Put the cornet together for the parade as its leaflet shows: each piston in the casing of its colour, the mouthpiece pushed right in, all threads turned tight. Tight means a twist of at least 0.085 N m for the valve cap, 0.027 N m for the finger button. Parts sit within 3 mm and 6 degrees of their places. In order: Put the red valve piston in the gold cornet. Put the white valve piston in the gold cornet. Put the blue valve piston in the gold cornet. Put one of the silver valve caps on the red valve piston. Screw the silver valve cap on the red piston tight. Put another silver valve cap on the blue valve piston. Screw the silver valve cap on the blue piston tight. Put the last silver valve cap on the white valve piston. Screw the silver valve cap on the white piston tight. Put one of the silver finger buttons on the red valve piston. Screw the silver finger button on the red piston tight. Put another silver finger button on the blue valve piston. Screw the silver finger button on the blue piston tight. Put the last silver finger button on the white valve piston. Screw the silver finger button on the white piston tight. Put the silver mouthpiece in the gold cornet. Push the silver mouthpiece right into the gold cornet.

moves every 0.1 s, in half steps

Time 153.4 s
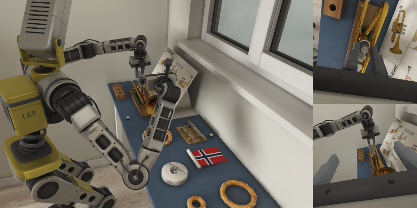C531 R498602487474507596597498526110e486653396 L478651580495599512589499545021e410609570

L500502498469424483500
L502500500484424489500
L502500500495426495500
L500500500500444498500
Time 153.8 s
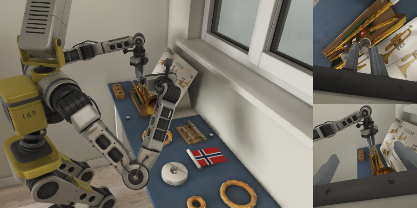C531 R498602487474507596597498526110e486653396 L478651579500600500552500585021e408612571

L500500500500474500500
hold
hold
hold
L500500500500500500478
